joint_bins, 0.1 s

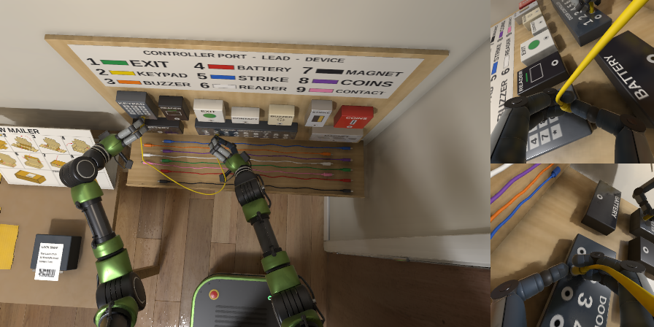R joints -23 21 60 -9 -26 -30, 730 101 118, 73 68 -4, -33 41 85, 10, tips 0 -14 127, 12 9 127, -12 19 131. L joints 24 22 83 39 -68 -90, 729 295 258, 67 -74 -7, 34 39 -85, 0, tips 0 7 125, 12 -6 128, -12 -16 131. Torso joints 691. Base. Camera 393 -36 1268, 22 3 -98, 6 -100 -2

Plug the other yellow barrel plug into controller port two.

127 127 130 127 127 129 73 128 128 128 128 131 128 128 129 128 128 128 129 128 128 128 15 128 130 128 128 127 128 128 126 128 128 128 128 128
